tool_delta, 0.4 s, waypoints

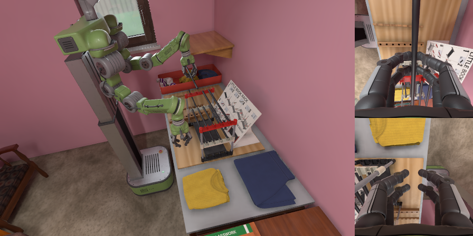R -68 711 610, 0 100 0, -98 0 -20, 18, tips 19 -17 147, 18 17 147, -18 17 146, -18 -17 146. L 19 572 1103, 11 99 4, 98 -12 18, 6, tips 18 11 146, 18 -11 146, -18 -11 146, -18 11 146. Base. Camera 952, -9 66 75, 99 13 0

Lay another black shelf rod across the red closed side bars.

R500500500500500500501t500500500i500500500m500500500r500500500 L350503498489500500494t500488494i500519491m500518492r500481491 B500500500
